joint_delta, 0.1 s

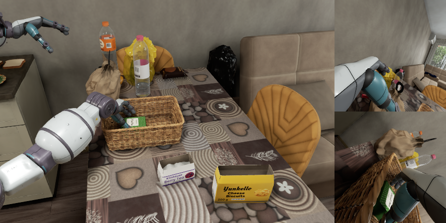R joints 90 23 -56 74 63 -47 -51, 964 -1 73, 55 -2 -84, 20 97 10, 107, tips 21 -6 153, 30 122 155, 5 121 155. L joints 92 57 -48 136 17 -96 121, 728 234 408, 77 -29 -57, -52 -80 -29, 119, tips 21 13 152, 30 -130 154, 6 -130 154. Torso joints 385. Camera 787 -938 761, 29 78 -56, 94 -35 0

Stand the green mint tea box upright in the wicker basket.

R514511507536493469531499t500500500i500499500m500500500
